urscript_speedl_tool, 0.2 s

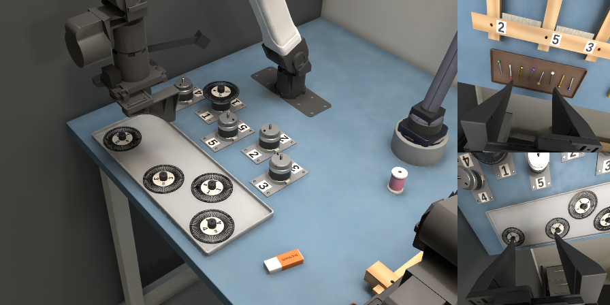R -120 618 827, 1 100 2, 61 1 -79, 75. L 246 625 363, -3 100 7, 62 7 -78, 75. Camera 1532, 1 66 75, 100 -1 0

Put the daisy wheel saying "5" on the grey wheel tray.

speedl(in_tool([0.000, 0.000, 0.000, 0.00, 0.00, 0.00]), a=5) # right
rq_move(22) # right
speedl(in_tool([0.000, 0.000, 0.000, 0.00, 0.00, 0.00]), a=5) # left
rq_move(0) # left
